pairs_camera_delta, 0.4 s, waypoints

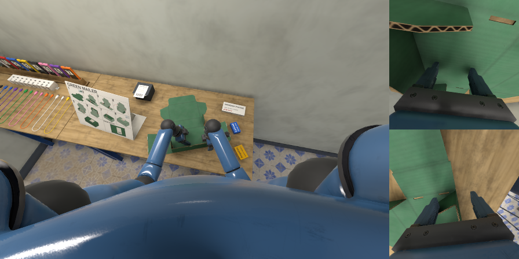R 86 83 876, 0 43 90, 18 89 -43, 76. L -48 57 930, 41 34 85, -17 -88 43, 71. Base. Camera 879, 0 -44 -90

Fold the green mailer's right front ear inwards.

R: position x=-25 y=+4 z=-2 rotation rx=-0.6 ry=-0.1 rz=-0.1 grip=-40 | L: position x=+0 y=+3 z=+7 rotation rx=-0.2 ry=-0.3 rz=-0.3 grip=+1 | base forward=+0 left=+0 turn_left=+0.0
